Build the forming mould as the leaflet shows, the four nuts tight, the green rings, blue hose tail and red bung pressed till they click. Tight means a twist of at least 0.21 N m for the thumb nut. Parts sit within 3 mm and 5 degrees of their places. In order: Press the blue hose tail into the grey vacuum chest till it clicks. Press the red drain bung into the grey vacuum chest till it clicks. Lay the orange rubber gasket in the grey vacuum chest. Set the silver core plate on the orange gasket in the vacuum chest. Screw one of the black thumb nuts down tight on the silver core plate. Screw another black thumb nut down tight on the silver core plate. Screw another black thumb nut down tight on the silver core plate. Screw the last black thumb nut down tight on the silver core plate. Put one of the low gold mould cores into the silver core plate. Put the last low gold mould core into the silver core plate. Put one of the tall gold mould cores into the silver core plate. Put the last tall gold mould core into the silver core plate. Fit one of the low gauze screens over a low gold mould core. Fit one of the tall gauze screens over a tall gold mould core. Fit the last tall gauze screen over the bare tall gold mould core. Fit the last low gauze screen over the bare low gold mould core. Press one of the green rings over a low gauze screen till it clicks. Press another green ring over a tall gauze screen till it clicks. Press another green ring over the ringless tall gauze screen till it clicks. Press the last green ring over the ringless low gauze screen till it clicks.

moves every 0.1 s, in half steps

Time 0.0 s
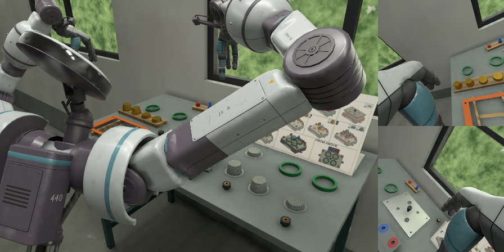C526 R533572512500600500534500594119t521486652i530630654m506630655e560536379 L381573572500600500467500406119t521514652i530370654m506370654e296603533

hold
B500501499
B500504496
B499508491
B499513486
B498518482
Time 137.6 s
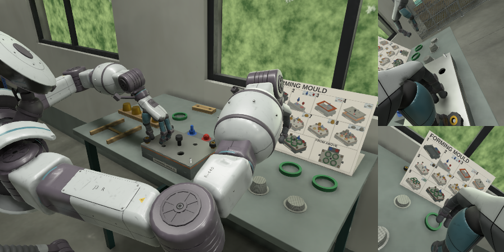C526 R567618461500600499572500569042t521527653i534589655m509589655e497595345 L464640511500600500412500547034t516470653i533416655m509416654e359603603

L483500454t505497500
L464500466500498500500t506500501e498490500
L452502481t507504502e477490507
L452502505500498500500t504506502
L459502527t502507501
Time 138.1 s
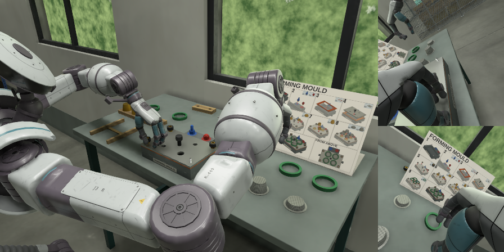C526 R566618461500600500572500569042t521527653i534589655m509589655e497595345 L456639505500600500411500546028t524464653i533416655m509416654e357601603

L474502541500498500500t500506501
L487500546t499504500
L495500531t498502500
L499500512t497499500
Lt498498500
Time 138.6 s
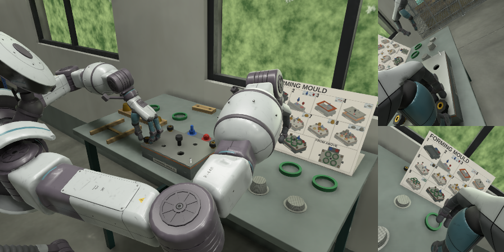C526 R566618461500600500572500569042t521527653i534589655m509589655e497595345 L453640513500600500411500546034t523470653i533416655m509416654e348603605

hold
Lt499498500i500502500m500501500
L498500500t500495500i500506500m500505500
L496500502500502500500t500491500i500509500m500508500
L498500502500514500500t500489500i500506500m500510500
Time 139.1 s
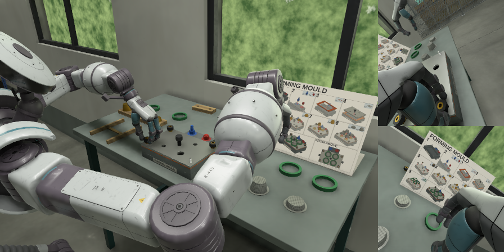C526 R566618461500600500572500569042t521527653i534589655m509589655e497595345 L452640513500600500411500546024t522465654i534421655m509420654e348603605

L500500502500530500500t500500499i500501499m500505500
L500502500500550500500t501487496i499508497m499505497e508514499
L500502502500564500500t502474490i498515495m499510494
L500500500500570500500t503464486i497519494m499514493
L500500500500572500500t501472490i497515495m500511495
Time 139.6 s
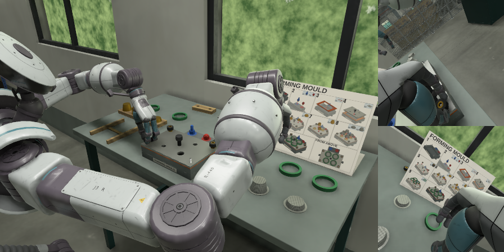C526 R567618461500600500572500569042t521527653i534589655m509589655e497595345 L452640513500600500440500580017t524461653i534422654m508424653e351607605

L502500498500574500500t500475491e555524486
L500500498500576500500t500472489i498517494m500511495
L500500498500576500500t499468487i498519493m500513494
L500500498500574500500t498467486i497520493e574514474
L498500496502574500500t497467487
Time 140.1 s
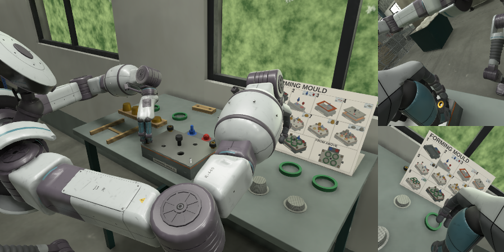C526 R567618461500600499572500569042t521527653i534589655m509589655e497595345 L453640513501600499500501600015t528460652i534422655m508426653e366613600

L498500496502572500500t495468487
L496500496502552502500
L498500500500500500500t491467486
hold
Lt489467486m500508495
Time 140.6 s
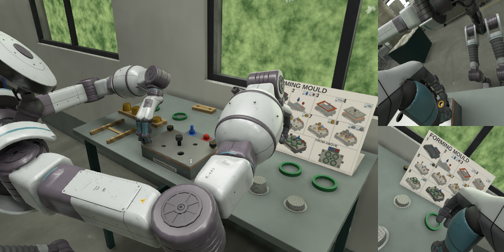C526 R567618461500600500572500570042t521527653i534589655m509589655e497595345 L453640513501600498524501597015t529460653i534422655m508426653e373615597

hold
Lt490468487m501510495
Lt493469487i497520493m500510495
Lt494485495i499510497m500505498
Lt499500500i500500501m499500500
Lt500501500i500499500m500499500
hold
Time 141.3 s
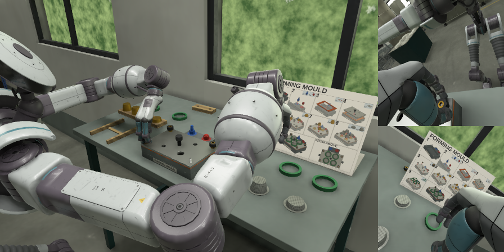C526 R567618461500600500572500569042t521527653i534589655m509589655e497595345 L453640513501600498525501597019t530462653i534420655m507426653e373615597

Lt499500500i500499500m501498500
Lt499501500i500499500m501498500
Lt499503500i500496500m500496500
Li500498499m500496499
Lt499502499
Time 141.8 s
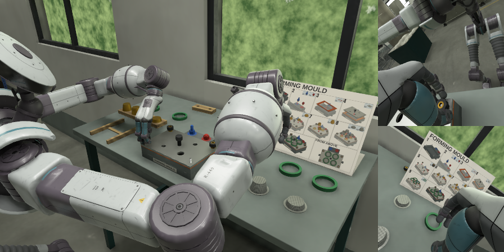C526 R566618461500600500572500569042t521527653i534589655m509589655e497595345 L453640513501600499525501597025t529465653i534417655m507421653e373615597

Lt499500500m500499500
Lt496500500m501499501
Lt495501501m501498502
Lt495501500m501498501
Lt496501500m501499501
Lt497501500m501498500
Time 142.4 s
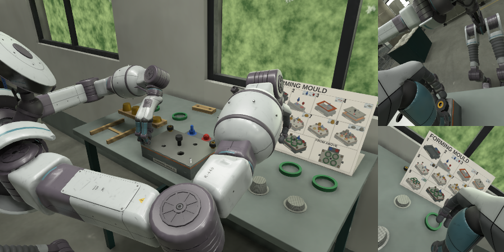C526 R566618461500600500572500569042t521527653i534589655m509589655e497595345 L453640513501600499525501597028t523466653i534417654m509418654e373615597

R498486500 Lt498504500i500497500m501495500
R496466498500502500500
R482438498500504500500 L500486500
R462416498500506500500 L500464500e506476499
R438402501500506500500 L498446504500496500500e500466502
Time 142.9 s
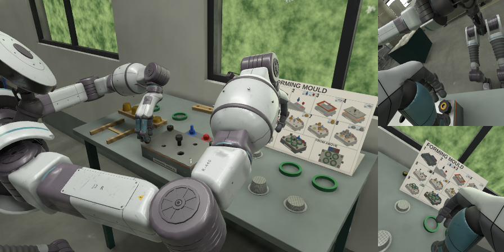C526 R561604461500600500574500567042t521527653i534589655m509589655e497592346 L453635513501600499525501597036t521470653i534414654m509413654e374614597

R420402503498506500500 L497440508500492500500i500499500e494464505
R407414512498508500500 L492448535500480500500t500504500i500496500m500496500e466470516
R400424525498508500500 L486462570500464500500t500508500i500492500m500493500e429478528
R401436547498510500500 L482476596500450500500t500510500i500490500m500490500e399488535
R405448571498510500500 L480486607500440500500t500509500i500492500m500492500e381490535
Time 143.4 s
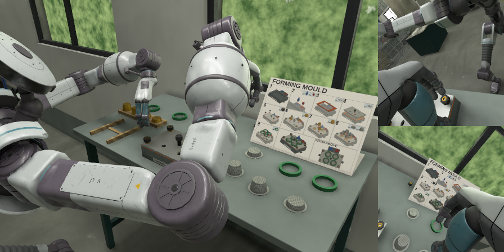C526 R538584467501600500579499561042t521527653i534589655m509589655e497584349 L450625528501600499496501600053t521478653i534405654m509405654e361607602

R428468594498510502500 L481494603500436500500e380492529
R456486613500510502500e531454595 L482498593500436500500e388490520
R487506624500512502500e532460605 L485502582500436500500e395492516
R512518625500514500500e528470612 L486502578500436500500e400490509
R529528622500514500500e526482610 L486504574500436500500e406490506
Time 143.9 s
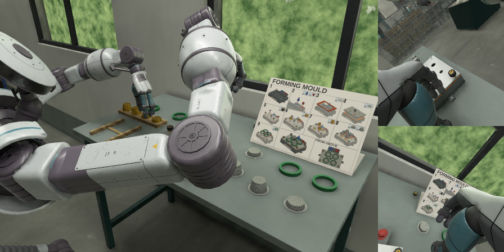C526 R531583496500600499585501552042t521527653i534589655m509589655e505574373 L446624550501600500442501581059t521482653i534402654m509402654e334604607

R541532618500512500500e522488608 L486504572500436500500e414488501
R552540611502512500500e518494605 L486506570500436500500e419492499
R558544608502514498500e513500601 L488504570502436498500e425490496
R564550604502514498500e509508602 L488508570502436500500e431490494
R565552601502514498500e507512602 L486508572500436500500
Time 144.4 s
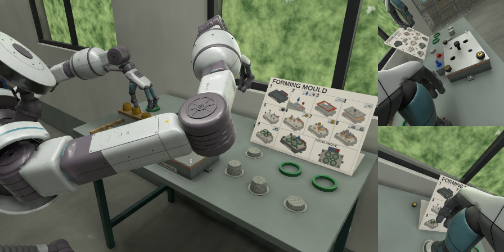C526 R545594524498600499591502542042t521527653i534589655m509589655e509572401 L443626569500600500407500537060t521482653i534402654m509402654e314602606

R569556597502512496500e503512600 L486512576500436500500
R569560595502512496500e499516601 L485514580502436500500
R570564591502512496500e495522597 L483518586502436500500
R572570587502510498500e493530597 L482520595502436500500
R571576581502510498500 L482528595500442500500
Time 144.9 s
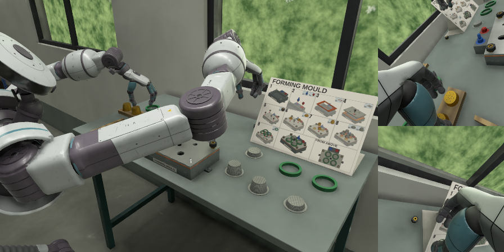C526 R562610548498600499594502533042t521527653i534589655m509589655e508577428 L438630591500600500402500480060t521482653i534402654m509402654e302601605

R569582577502510498500 L486530588502452500500
R564592567502508496500e483540584 L487536566502464500500
R559600560502508496500 L492532541502474500500
R549598545502506496500m500501500 L498524516502486502500
R535598528502506498500 L500514504
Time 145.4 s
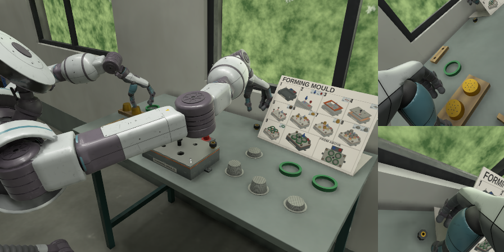C526 R575633563499600499597501526042t521527653i534589655m509589655e503588451 L436637603500600500410500457060t521482653i534402654m509402654e298602604

R522578516
R511556505
R504528502502502498500
R502512498
hold
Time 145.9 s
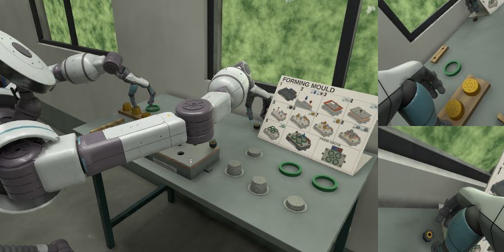C526 R577643565500600500597500524042t521527653i534589655m509589655e502595454 L436637603500600500410500457060t521482653i534402654m509402654e298602604

hold
hold
hold
R502516504
R503530510e497510512
R504540514e493514513
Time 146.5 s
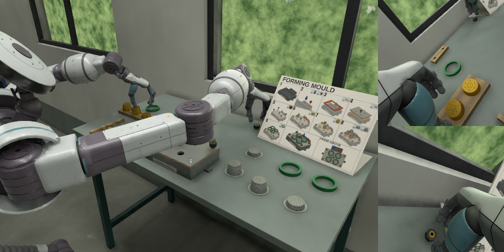C526 R578647566500600500597500524042t521527653i534589655m509589655e502596455 L436637603500600501410500457060t521482653i534402654m509402654e298603604

R503538512500500498500e498514514
R503534508
R500540502
R500530502
R500524500
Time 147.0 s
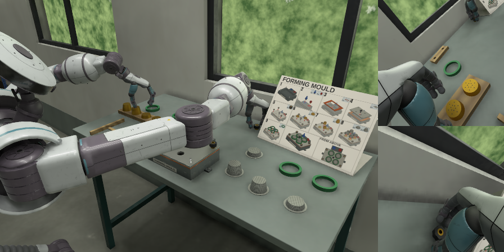C526 R578656567500600500597500524042t521527653i534589655m509589655e501600457 L436637603500600501410500457060t521482653i534402654m509402654e299603604

R500512500
hold
hold
Rt500504500i500496500m500496500
Rt500506500i500494500m500495500
Ri500494500m500495500
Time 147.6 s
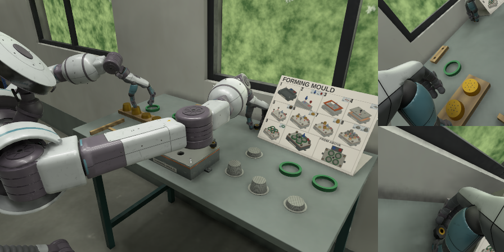C526 R578657567500600500597500524034t521531653i534585655m509585655e502601456 L436637603500600500410500457060t521482653i534402654m509402654e299603604

Rt500505500i500494500m500495500
Rt500504500i500494500m500495500
Rt500504500i500494500m500495500
Rt500505500i500494500m500495500
Rt501500500i500499500m500495500
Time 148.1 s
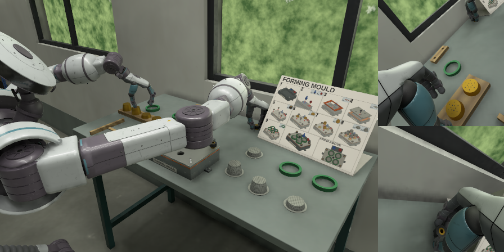C526 R578656567500600500597500524022t521535654i534578656m509578655e502601456 L436637603500600500410500457060t521482653i534402654m509402654e299603604

Rt500499500i500500499m500494500
R500502500t500503499i500496499m500499499
Rt501518495i499490497m500495497
Rt503529491i498485496m499491495
Rt503529491m499489495
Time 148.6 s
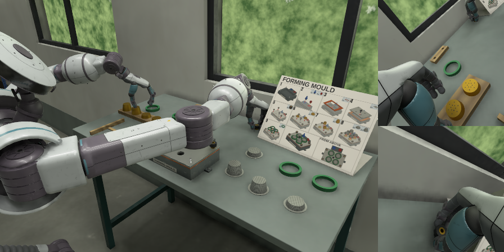C526 R578657567500600500597500524018t521538653i535576655m509576654e502601456 L436637603500600500410500457060t521482653i534402654m509402654e299603604

Ri497485495m499488495
hold
Rt503527490i497484494
Rt504528490m500487494
R494492505t504529489
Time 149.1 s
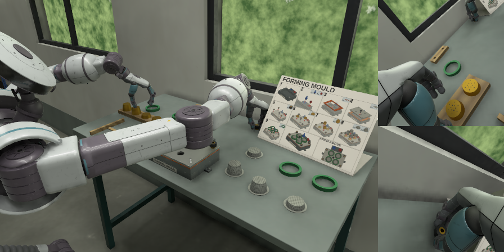C526 R578657567500600500597500524017t521538653i535575655m509576654e502601456 L436637603500600500410500457060t521482653i534402654m509402654e299603604

R485480514t504530489i496484494m500486494
R464462520500498500500i496483494m499486494
R438446523
R418434507500494500500e512460466
R405434482500486500500t505534487i496481493m499484493e525458433
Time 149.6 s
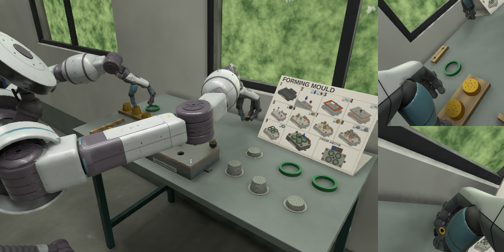C526 R564645571501600500596499527017t521539653i535576655m509576654e502596455 L436637603500600500410500457060t521482653i534402654m509402654e299603604

R404438450500478500500t505536485i496480492m499483492e535462402
R406446428498474502500e534470388 Le500498500
R412454415498472504500e529474382
R418456408498470504500t505535486e524484375
R421466400498466504500e518490373 Le498498500
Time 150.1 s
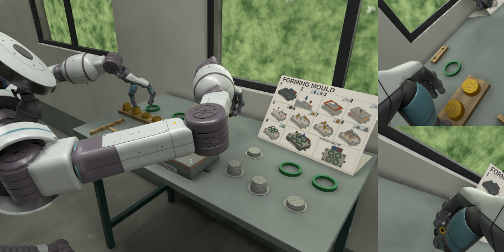C526 R541632552502600501587498549016t521539653i536575654m508576654e510588426 L436637603500600500410500457060t521482653i534402654m509402654e299603604

R424472396498462504500e514500372
R430466395498460504500e506496371 Le496488498
R429482389496458504500e500508373
R434474391498456504500e492502372
R433490385498458504500e488514371
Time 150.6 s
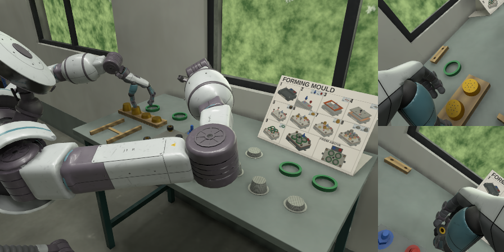C526 R523626524502600500564499577016t521539653i536575654m508576654e511588393 L436637603500600500410500457060t521482653i534402654m509402654e298602604

R437488386498458504500e480514369
R439492384498460502500
R439492384498462502500
R439500382498466504500
R443508386498470504500e455522382
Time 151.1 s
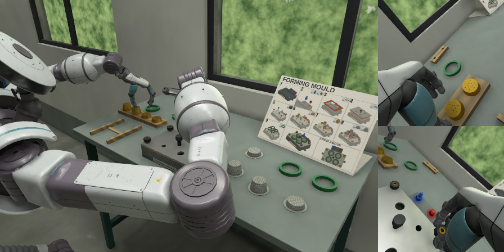C526 R507624495502600500536499593016t521539653i536575654m508576654e504593361 L436637603500600500410500457060t521482653i534402654m509402654e298602604

R448516389498474504500e449518387
R455522402498478504500e449518401
R465530421498484502500
R478534446498488502500
R489534469498492502500
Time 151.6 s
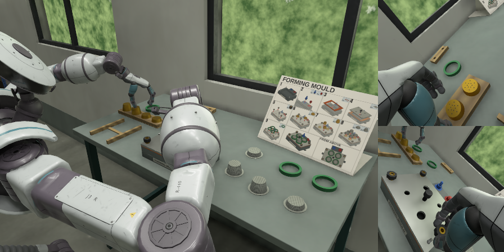C526 R498631475501600500521500598016t521539653i536574654m508576654e493598338 L436637603500600500410500457060t521482653i534402654m509402654e298602604

R496524486498494502500
R498512496
Rt505535486i495480492
hold
hold
R500502500500500502500
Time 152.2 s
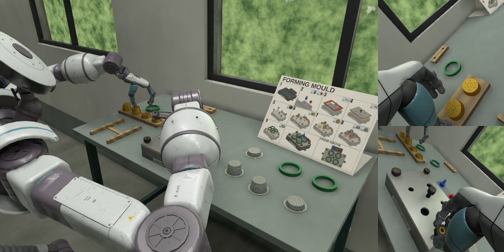C526 R497634474500600500519500598016t521539653i536574654m508576654e491599336 L436637603500600500410500457060t521482653i534402654m509402654e298602604

R500506500502500502500
R500508500502500502500
R500508498502500502500
R500506498502500502500
R500508500502500502500
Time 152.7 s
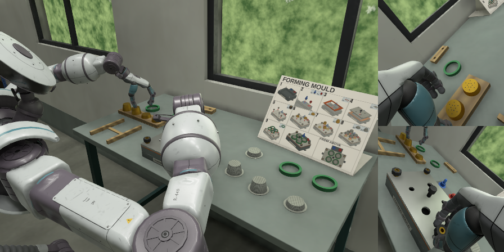C526 R497635474499600502519499598016t521539653i536574654m508576654e490600335 L436637603500600500410500457060t521482653i534402654m509402654e298602604

R500508500
R500510500
R500510500
R500510500
R500510500
